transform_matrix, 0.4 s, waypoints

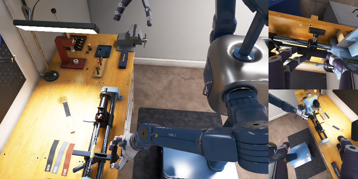R 527 -88 1392, 15 58 -80, 93 -35 -9, 126, tips 0 -75 146, 12 74 147, -12 74 147. L 565 347 1051, 60 0 -80, -10 99 -7, 62, tips 0 43 145, 12 -47 147, -12 -24 145. Camera 452 687 1860, 6 -65 -76, -100 -9 0
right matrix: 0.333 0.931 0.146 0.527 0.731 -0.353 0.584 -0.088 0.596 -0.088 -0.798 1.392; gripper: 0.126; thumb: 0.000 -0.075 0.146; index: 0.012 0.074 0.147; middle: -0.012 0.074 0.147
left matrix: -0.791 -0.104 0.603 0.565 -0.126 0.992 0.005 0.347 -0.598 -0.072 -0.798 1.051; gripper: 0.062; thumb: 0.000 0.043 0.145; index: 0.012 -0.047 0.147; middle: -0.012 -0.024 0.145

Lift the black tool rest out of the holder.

right matrix: 0.333 0.931 0.145 0.526 0.730 -0.353 0.585 -0.089 0.596 -0.089 -0.798 1.393
left matrix: -0.791 -0.103 0.603 0.564 -0.126 0.992 0.005 0.346 -0.599 -0.072 -0.798 1.096; gripper: 0.047; thumb: 0.000 0.029 0.144; index: 0.012 -0.027 0.145
